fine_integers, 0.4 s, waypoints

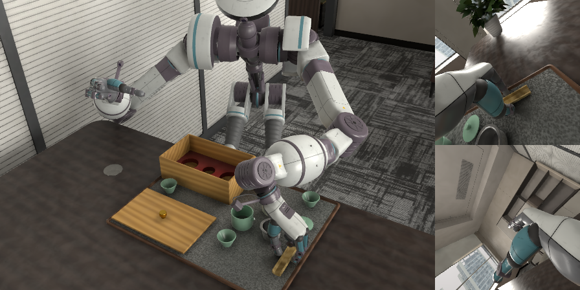R 706 -304 1149, 51 85 14, 75 -53 41, 119, tips 21 -14 152, 30 130 154, 6 130 155. L 949 233 808, 0 -1 -100, -34 -94 1, 14, tips 22 -34 153, 23 -82 155, 9 -54 93. Camera 1836 263 1760, -81 -19 -55, -21 98 -4
70611,-30406,114939,-13539,-11951,-19942,11900,2126,-1354,15192,2995,12955,15362,573,13024,15452,94894,23302,80847,30870,-5433,14,1356,2162,-3425,15343,2295,-8203,15476,873,-5439,9298

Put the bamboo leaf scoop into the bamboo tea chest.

70606,-30412,114946,-13536,-11951,-19947,11900,2125,-1353,15192,2996,12954,15362,572,13023,15453,94883,23300,81086,30871,-5432,14,0,2165,-4332,15178,2350,-7311,15315,872,-5339,8898
